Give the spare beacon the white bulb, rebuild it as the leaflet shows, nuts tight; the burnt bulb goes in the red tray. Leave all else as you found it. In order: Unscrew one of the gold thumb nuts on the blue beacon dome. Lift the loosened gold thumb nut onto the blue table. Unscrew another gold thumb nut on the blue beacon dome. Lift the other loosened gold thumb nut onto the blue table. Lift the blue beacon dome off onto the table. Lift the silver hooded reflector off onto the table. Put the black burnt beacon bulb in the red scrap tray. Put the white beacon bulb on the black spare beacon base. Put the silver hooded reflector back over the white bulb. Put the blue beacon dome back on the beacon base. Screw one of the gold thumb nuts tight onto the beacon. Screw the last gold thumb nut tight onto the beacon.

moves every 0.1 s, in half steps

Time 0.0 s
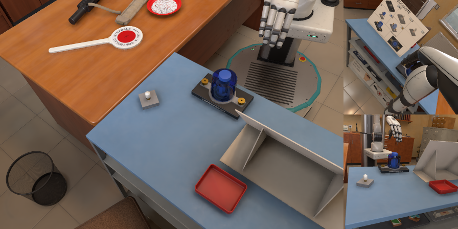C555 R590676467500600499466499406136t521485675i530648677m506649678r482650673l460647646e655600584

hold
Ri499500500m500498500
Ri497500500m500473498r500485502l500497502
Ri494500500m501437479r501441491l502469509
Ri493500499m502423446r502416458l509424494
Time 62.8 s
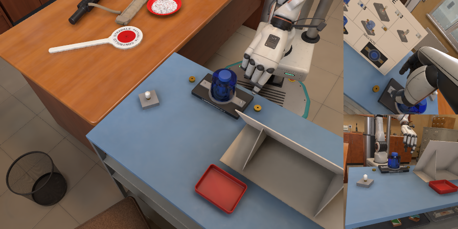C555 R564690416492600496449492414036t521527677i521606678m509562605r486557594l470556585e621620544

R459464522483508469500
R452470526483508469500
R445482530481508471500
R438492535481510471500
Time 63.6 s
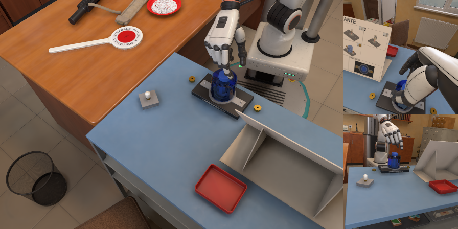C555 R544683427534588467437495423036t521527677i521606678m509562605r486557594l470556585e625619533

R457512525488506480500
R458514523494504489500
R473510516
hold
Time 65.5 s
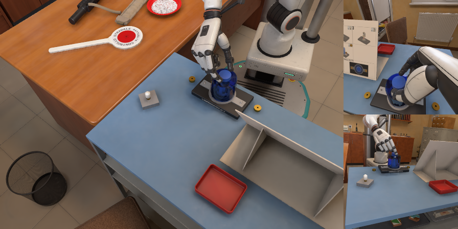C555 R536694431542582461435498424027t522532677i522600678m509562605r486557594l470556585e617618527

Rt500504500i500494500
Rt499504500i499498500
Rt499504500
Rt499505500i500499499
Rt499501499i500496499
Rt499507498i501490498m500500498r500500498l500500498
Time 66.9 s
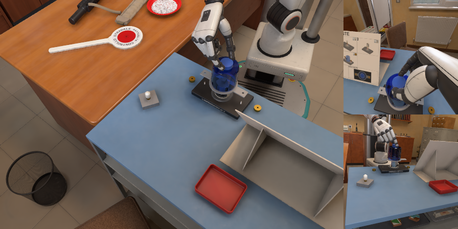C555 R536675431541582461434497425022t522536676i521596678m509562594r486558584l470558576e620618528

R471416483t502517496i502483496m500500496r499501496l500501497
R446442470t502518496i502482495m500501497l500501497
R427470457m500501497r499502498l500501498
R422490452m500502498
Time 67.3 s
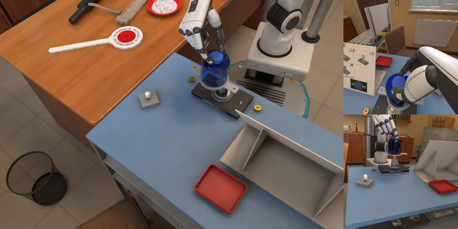C555 R523664424542582462435498424022t522536677i521596678m509563590r486559580l469559573e609618523

R422512452
R427530457r500502499
R439552466
R453572474
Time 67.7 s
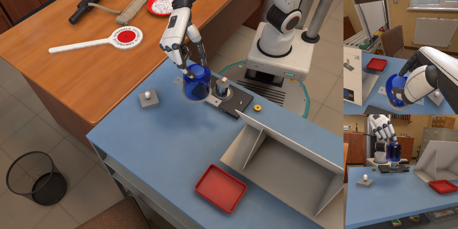C555 R509673415543582463436499424022t522536677i521596678m509564589r486561580l469559572e592621514

R469586483
R480592489
R491590494
R497582500
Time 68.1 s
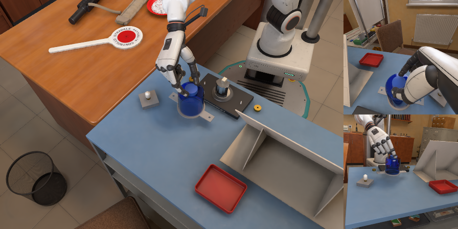C555 R504692412543582462435498424022t522536677i521596678m509564589r486561579l469559572e585623511

R500560503
R501536504
R503518503
R501510501
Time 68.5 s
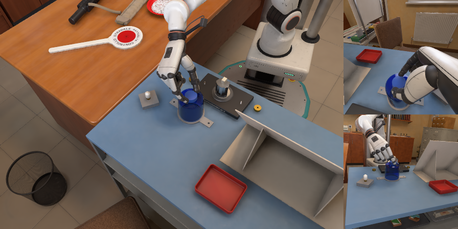C555 R504700412542582461435497424022t522536677i521596678m509564589r486561579l469559572e584624510

R501504501
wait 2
Rt500509498i501491498
R501502501t499500500i500499500
R501500501t500499500i500501500
Rt500498500i500501500
Rt500498500i500502500
Rt500497500i500502500
Rt499491500i500509500m500499506r500498505l501498504
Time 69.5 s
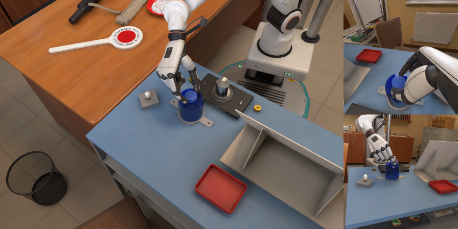C555 R504700412542582461435498424026t523534677i521598678m509564589r486561579l469559572e584624510

Rt498490500i500507500m500499508l500498504
Rt497491500m500499508r500496506l501498508
R501496501t497494500m500500509r500498507l501499506
R501480501m500499508r500499506l500500505
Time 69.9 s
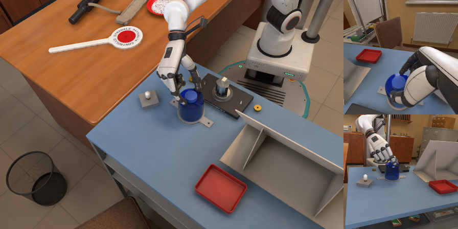C555 R504700412542582461435498424039t522524677i521606678m509562599r486557587l469556580e584624510

R504460501t498498500m500499506r500500506l500500502
R523458511503500500500t500503500m500500503r500500503l500500502
R546470525504498499500t501504500r500500503
R566482536510498496500t501504500l501500502
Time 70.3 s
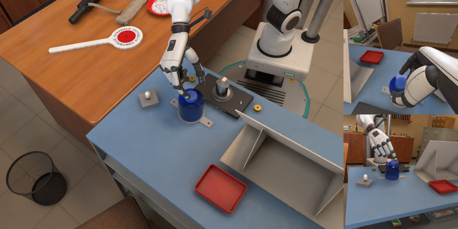C555 R507693414542582462435499424039t520524677i521606678m509562605r486557592l469556583e590621513

R578490543515498493500l501499501
R584496543518496490500l501499501
R583500541520494488500
R570506537514494491500
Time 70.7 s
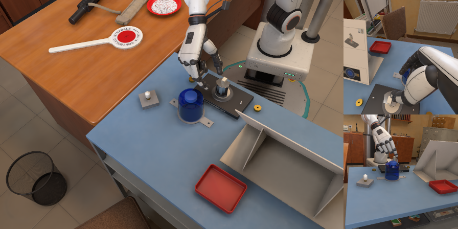C555 R527692424548583473436512424036t521527677i521606678m509562605r486557594l470555584e602618519

R554510530507496496500
R531508517
R511504505
hold
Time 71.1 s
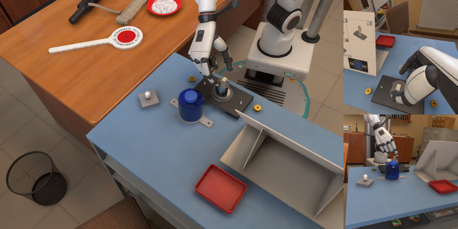C555 R534694429550583476437515424036t521527677i521606678m509562605r486557594l470555584e608618522

hold
R500522503501500499500t500502500i500497500
R500544503t500505500i500494500
R500548500i500494500
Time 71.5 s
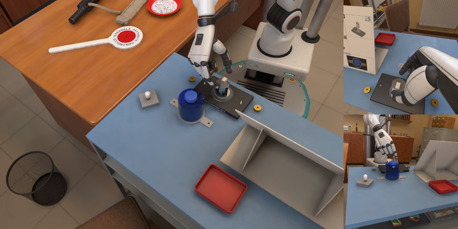C555 R534699429551583477438517424033t521528677i521603678m509562605r486557594l470555584e606618521

R500534500t500505500i500494500
R501518501t500504500i500494500
Rt500504500i500494500
Rt500504500i500494500
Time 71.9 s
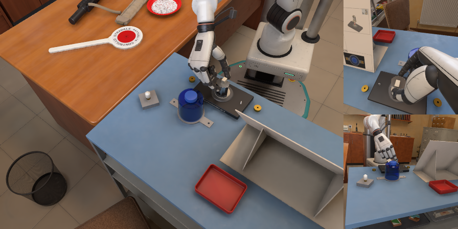C555 R534704429551583477438517424024t521534677i521596678m509562605r486557594l470555584e605618521

Rt500504500i500493500
Rt500504500i500498499
Rt500503499i500495498r500500499
Rt501506498i501491497m500500497r500501497l500501497
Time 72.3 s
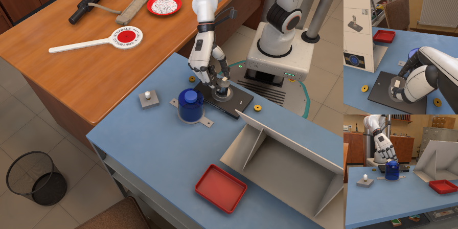C555 R534703429550583477437516424021t521536677i521595678m509562605r486557594l470555584e605618521

Rt501509498i502488498m500499495r500500496l501500496
Rt501510498r500500496l501501496
R500488500i501490498m500500495r500500496l501501496
R499474501m500500495r500500496
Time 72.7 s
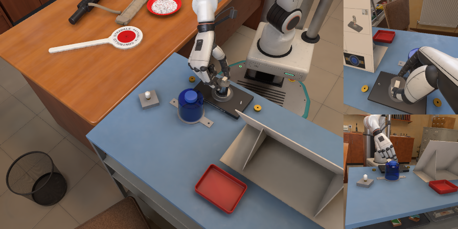C555 R534703429550583476437516424020t521536676i522593678m509561601r486557590l470556580e605618521

R500462503r500501496l500501497
R501454501m500500496r500501496l500501497
R500444500m500500496r500501496l500501497
R494436500
